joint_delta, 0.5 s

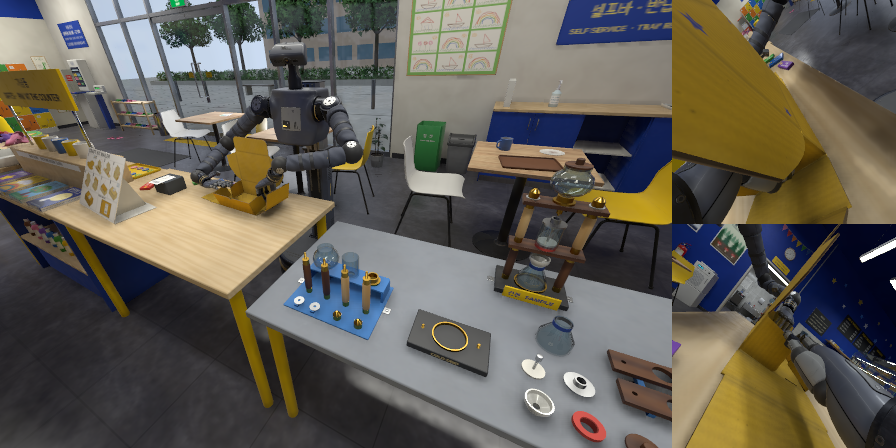R joints 21 49 -38 76 138 -68 -104, 464 -216 783, 9 64 -76, 9 75 65, 30, tips 56 104 74, 26 143 97, 5 154 102, -17 148 93, -39 123 85. L joints 59 43 -78 103 91 -54 -42, 449 69 819, 0 -4 -100, 2 100 -4, 0, tips 15 -38 124, 19 -50 125, 5 -51 126, -12 -46 121, -28 -49 109. Torso joints 670. Base. Camera 1359 948 1394, -75 -42 -51, -47 88 -4

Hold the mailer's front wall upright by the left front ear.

R464510502520504515482499t500500500i500500500m499499500r499495507 L498499499497499501498500t500483494i500512495m500506497r500501499l500500500 B500500500
